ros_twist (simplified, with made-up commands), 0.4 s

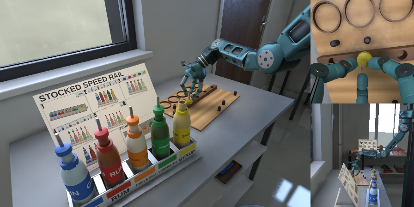R 514 -262 88, 21 4 -98, -82 -54 -19, 21, tips 0 -18 152, 17 10 153, -16 9 153. Base. Camera 293 481 503, 42 -74 -52, -89 -46 -6

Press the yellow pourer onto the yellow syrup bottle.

twist: {linear: {x: -0.001, y: 0.000, z: -0.045}, angular: {x: 0.00, y: 0.00, z: 0.00}}
gripper: {position: 0.008}
thumb: {thumb_x: 0.000, thumb_y: 0.011, thumb_z: -0.005}
index: {index_x: -0.014, index_y: -0.007, index_z: -0.008}
middle: {middle_x: 0.013, middle_y: -0.007, middle_z: -0.008}
cmd_vel: {linear: {x: 0.000, y: 0.000}, angular: {z: 0.000}}
